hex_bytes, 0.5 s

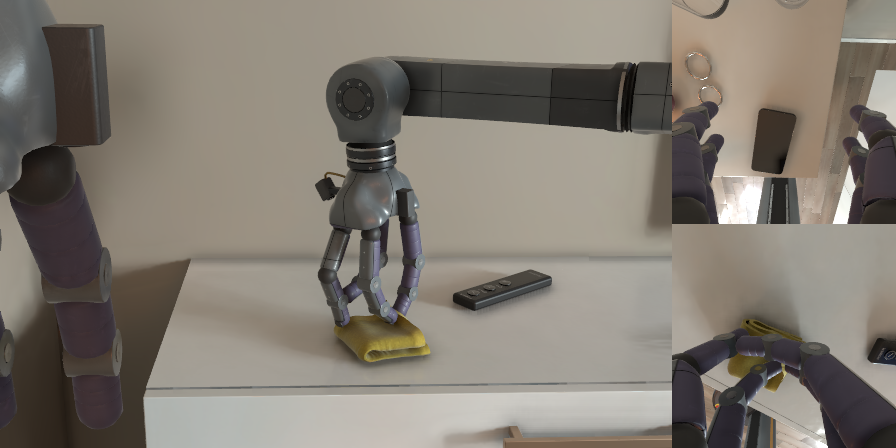R 62 400 967, 9 100 1, 67 -7 74, 0, tips 22 -50 176, 22 -36 149, -22 8 178, -22 -11 177. L -114 169 219, 0 100 0, -5 0 100, 151, tips 22 88 176, 22 -88 176, -22 -88 176, -22 88 176. Camera 444, 0 29 96, 100 -1 0

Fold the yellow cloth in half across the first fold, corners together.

8047F88275FD66E807FFF800800800800800800800800800800800800800802800800800801000800800800800800800800800800800800800
